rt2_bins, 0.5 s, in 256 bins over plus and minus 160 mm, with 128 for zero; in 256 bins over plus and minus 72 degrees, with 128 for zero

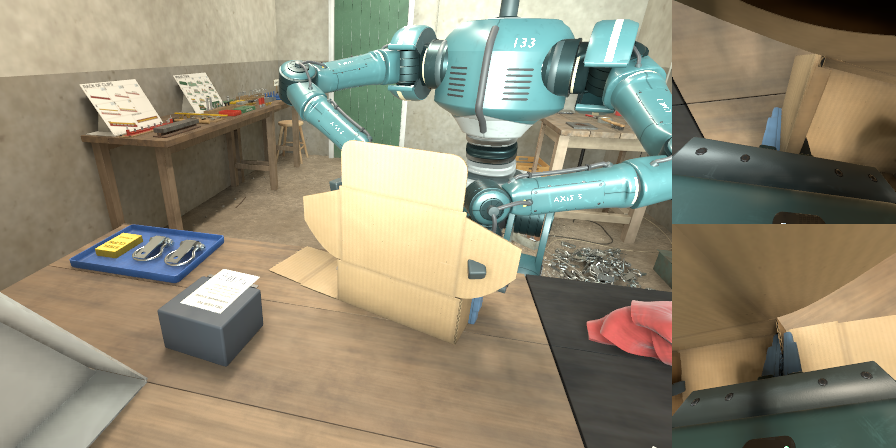R 513 -113 63, 55 3 -84, 4 -100 -1, 2. L 465 113 17, 2 1 -100, 0 -100 -1, 9. Base. Camera 1072 239 442, -76 -51 -40, -56 83 1

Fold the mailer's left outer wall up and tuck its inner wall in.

0 127 128 129 128 128 128 203 128 128 143 128 128 127 255 128 128 128
